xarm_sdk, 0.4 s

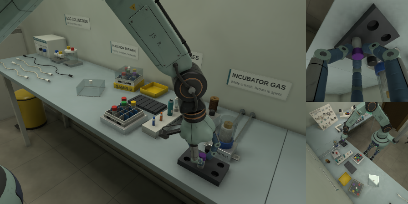R 437 -364 58, 23 -18 -96, 95 25 18, 19, tips 0 -17 148, 16 9 148, -15 9 148. Base. Camera -2 -529 469, 68 56 -47, 65 -76 4
arm.set_servo_cartesian([437.2, -364.5, 58.4, 169.3, 13.3, 102.2])
arm.set_gripper_position(114)
arm.move_thumb(0.0, -17.0, 147.6)
arm.move_index(15.9, 9.3, 147.7)
arm.move_middle(-14.9, 8.7, 147.7)
base.move(0.0, 0.0, 0.0)

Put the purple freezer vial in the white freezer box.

arm.set_servo_cartesian([437.5, -364.5, 79.2, 169.3, 13.3, 102.2])
arm.set_gripper_position(13)
arm.move_thumb(0.0, -8.3, 142.5)
arm.move_index(4.3, 2.7, 140.6)
arm.move_middle(-3.7, 2.1, 140.6)
